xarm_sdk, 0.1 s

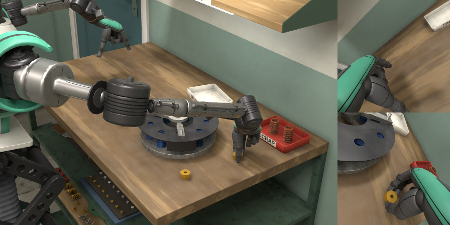R 558 -447 16, -2 0 -100, 68 73 -1, 20, tips 15 28 124, 24 64 126, 6 62 125, -10 40 65, -21 39 58. L 485 155 146, 0 -1 -100, -100 0 0, 72, tips 16 13 123, 15 -106 124, 6 -43 74, -10 -40 66, -22 -39 59. Base. Camera -248 -1308 796, 48 73 -48, 83 -55 0
right.set_servo_cartesian([558.0, -447.4, 15.7, -179.2, -0.9, 137.1])
right.set_gripper_position(173)
right.move_thumb(14.7, 28.3, 124.2)
right.move_index(23.8, 63.6, 125.7)
right.move_middle(5.8, 62.0, 124.9)
right.move_ring(-9.6, 40.2, 64.6)
right.move_little(-21.3, 39.5, 58.1)
left.set_servo_cartesian([485.3, 155.1, 146.5, -179.8, -0.3, -89.9])
left.set_gripper_position(638)
left.move_thumb(15.6, 12.6, 122.6)
left.move_index(15.3, -105.5, 123.8)
left.move_middle(6.2, -43.5, 74.2)
left.move_ring(-9.6, -40.3, 66.4)
left.move_little(-21.7, -39.4, 59.3)
base.move(0.0, 0.0, 0.0)

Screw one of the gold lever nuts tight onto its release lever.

right.set_servo_cartesian([558.2, -447.4, 18.8, -179.3, -1.0, 137.0])
right.set_gripper_position(40)
right.move_thumb(16.0, 43.2, 120.5)
right.move_index(22.9, 55.6, 123.8)
right.move_middle(5.8, 56.9, 122.9)
right.move_ring(-9.6, 40.2, 61.8)
right.move_little(-20.5, 40.1, 55.8)
left.set_servo_cartesian([485.3, 155.2, 146.5, -179.8, -0.3, -89.9])
left.set_gripper_position(639)
left.move_thumb(15.6, 12.5, 122.6)
left.move_index(15.7, -105.9, 123.5)
left.move_middle(6.2, -43.5, 74.3)
left.move_ring(-9.6, -40.6, 66.1)
left.move_little(-21.5, -39.4, 58.7)
